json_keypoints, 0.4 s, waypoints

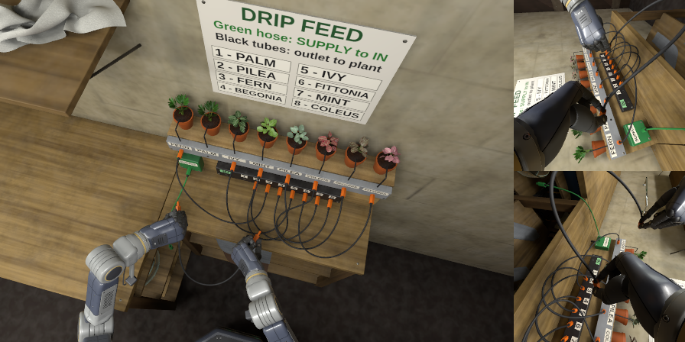R 541 5 928, 80 -17 -58, 23 97 3, 1, tips 13 35 124, 16 57 126, 7 45 63, -10 43 56, -22 42 51. L 544 228 1016, 81 13 -58, -18 98 -4, 1, tips 15 -36 124, 16 -59 126, 7 -45 62, -10 -43 56, -22 -42 50. Base. Camera 345 -47 1985, 36 9 -93, 25 -97 1
{"right": {"points": [445.5, 25.8, 997.0, 538.8, -5.0, 927.3, 543.7, 15.6, 928.0], "thumb": [12.9, 34.8, 124.4], "index": [15.9, 57.0, 125.6], "middle": [6.7, 45.0, 63.0], "ring": [-10.1, 43.1, 55.9], "little": [-22.1, 42.2, 51.1]}, "left": {"points": [447.1, 212.3, 1084.6, 542.1, 237.9, 1015.2, 545.9, 217.5, 1016.0], "thumb": [15.0, -36.1, 124.3], "index": [15.9, -58.7, 125.7], "middle": [6.6, -45.1, 62.5], "ring": [-10.1, -43.1, 55.6], "little": [-22.1, -42.0, 50.4]}, "base": [0.0, 0.0, 0.000]}

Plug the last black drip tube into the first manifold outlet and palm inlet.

{"right": {"points": [483.5, 42.0, 981.4, 582.1, 32.5, 912.9, 582.0, 52.5, 912.9], "thumb": [17.4, 53.7, 117.5], "index": [18.8, 39.3, 118.6], "middle": [6.7, 45.0, 62.9], "ring": [-10.2, 43.3, 55.7], "little": [-21.8, 42.3, 51.2]}, "left": {"points": [486.9, 237.6, 1085.2, 586.0, 238.3, 1016.8, 584.3, 218.3, 1017.1], "thumb": [19.0, -54.1, 117.3], "index": [18.9, -41.7, 118.7], "middle": [6.6, -45.2, 63.1], "ring": [-10.2, -43.3, 55.5], "little": [-21.7, -42.0, 50.3]}, "base": [-0.1, -0.1, 0.000]}
